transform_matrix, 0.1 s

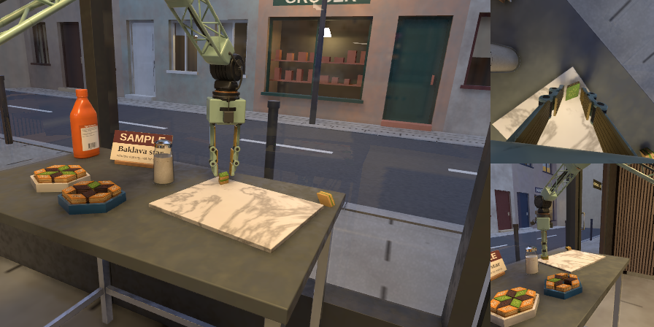R 966 -65 65, 0 0 -100, 61 -79 0, 45. Base. Camera -41 -590 420, 88 39 -28, 42 -91 5
matrix: 0.790 0.614 -0.004 0.966 0.614 -0.790 0.001 -0.065 -0.002 -0.003 -1.000 0.065; gripper: 0.045
base: 0.000 0.000 0.000

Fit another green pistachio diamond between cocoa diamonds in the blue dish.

matrix: 0.790 0.613 -0.001 0.966 0.613 -0.790 0.001 -0.065 0.000 -0.002 -1.000 0.062
